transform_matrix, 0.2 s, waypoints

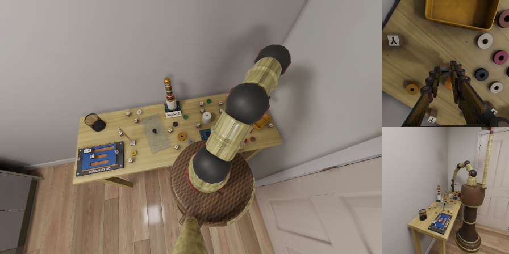R 83 -642 59, -1 1 -100, -4 100 1, 21. Camera 10 130 1069, 27 -34 -90, -79 -62 0
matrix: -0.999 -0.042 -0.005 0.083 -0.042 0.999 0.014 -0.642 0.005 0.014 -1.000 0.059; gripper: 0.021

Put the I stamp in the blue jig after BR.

matrix: -0.999 -0.042 -0.005 0.099 -0.042 0.999 0.016 -0.620 0.005 0.017 -1.000 0.099; gripper: 0.014
